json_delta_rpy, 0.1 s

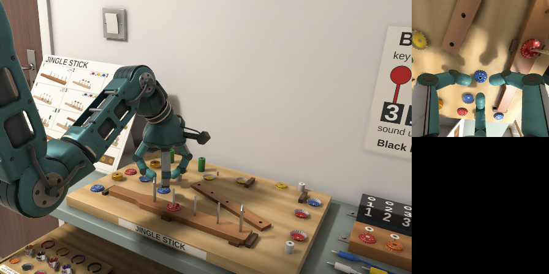R 457 -25 50, 0 0 -100, -94 33 0, 36, tips 0 -27 136, 23 13 136, -23 13 136. Base. Camera -133 -460 414, 82 46 -33, 50 -86 5

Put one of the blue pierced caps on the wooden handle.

{"arm": {"position": {"x": 0.3, "y": -0.1, "z": -0.6}}}
